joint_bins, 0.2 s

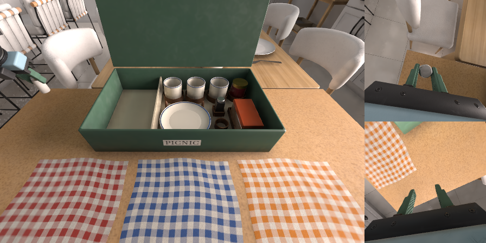R joints 141 73 -78 102 -80 113 -43, 466 -440 186, 1 0 -100, 96 -27 1, 50. L joints 131 52 -90 51 -89 66 0, 724 527 80, 46 -1 -89, 1 -100 2, 30. Torso joints 242. Base. Head 0 48. Camera 242 0 390, 67 0 -74, 0 -100 0

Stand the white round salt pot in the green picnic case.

126 128 127 129 127 126 128 115 142 124 125 122 131 141 126 0 131 128 128 128 128 128
